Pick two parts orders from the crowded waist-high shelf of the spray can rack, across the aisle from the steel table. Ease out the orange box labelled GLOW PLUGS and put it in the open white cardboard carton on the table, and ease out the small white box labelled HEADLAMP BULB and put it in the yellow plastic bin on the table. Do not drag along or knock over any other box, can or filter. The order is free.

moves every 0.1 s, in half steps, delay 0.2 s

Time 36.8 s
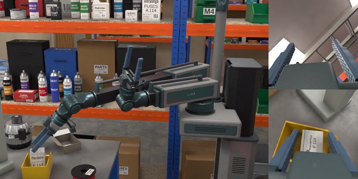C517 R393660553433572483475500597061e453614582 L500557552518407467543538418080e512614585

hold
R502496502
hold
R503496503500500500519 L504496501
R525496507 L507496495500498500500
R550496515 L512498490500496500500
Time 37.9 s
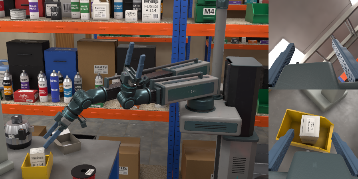C517 R407658560434573483476500597080e466612589 L503554549518407467546537419080e513612582

R540508607501506494500 L493498513
R540506607502506492500 L496498511500502500500
R540506607502506492500 L496496509500502500500
R543506605502506492500 L498496508
R541506605501506494500 L501498506500502500500
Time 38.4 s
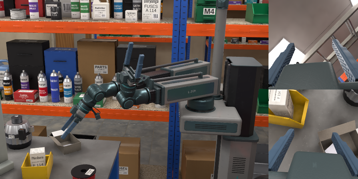C517 R418661587437577488481500598080e477612612 L501555551518407467544537419080e512612584

R540506607499506494500
R540506607500506492500
R542508607502506492500
R540506607502506492500
R540506607501506494500
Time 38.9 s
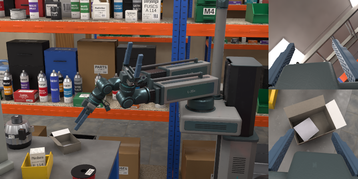C517 R428663616442581491486501599080e485612636 L500555552517407467543538418080e512612584

R541506605501506494500
R541506605502506492500
R541508605502506492500
R541508605500504492500 L502498502
R543508605500504490500
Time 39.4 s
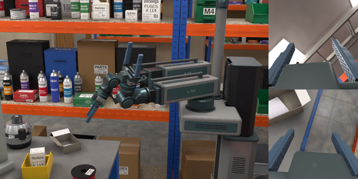C517 R439666647448585496492500600080e496612664 L500555552517407467543537418080e512612584

R543510605500506490500
R541508605501506488500
R541508605501506488500
R543508605503506488500
R543506605503506488500
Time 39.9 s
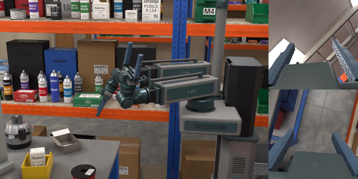C517 R449668673455589497496501600080e501612682 L500555552517407467543537418080e512612584

R541506605500506490500
R540506607500506490500
R540506607501506488500
R536506606501506488500
R536504606501506488500
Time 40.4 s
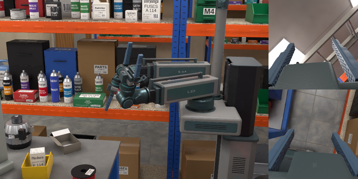C517 R460671705465594500502501600080e508612708 L500555552517407467543537418080e512612584

R539504605501506488500
R543504603500506490500
R545502604500506490500
R545502602501506488500
R543502603501506488500
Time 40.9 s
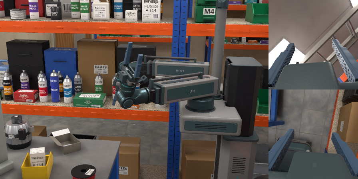C517 R469673731474597501506501600080e510612725 L500555552517407467543537418080e512612584

R543502605501506488500
R543502603501506488500
R541500603501506488500
R541500605500506490500
R541500605498506489500
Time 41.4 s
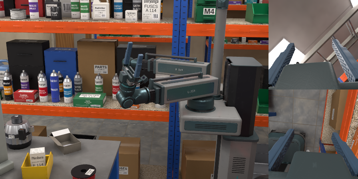C517 R481674761485599501512501599080e513612752 L500555552517407467543537418080e512612584

R541500603499506487500
R539498603501506488500
R537498592500504490500
R532498577500504492500
R524496558499504494500
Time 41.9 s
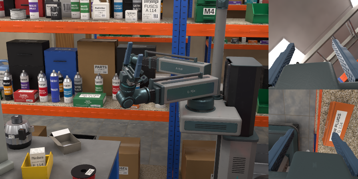C517 R491675790495600500518501598080e514612776 L500555552517407467543537418080e512612584

R516496538
R508496518
R503496505500500498500
R502496500
hold
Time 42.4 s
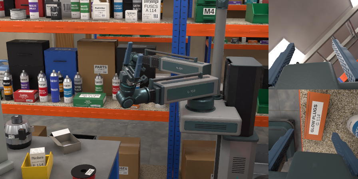C517 R496675801499600499520501598080e515612784 L500555552517407467543537418080e512612584

hold
hold
L500498498
L501498496
hold
hold
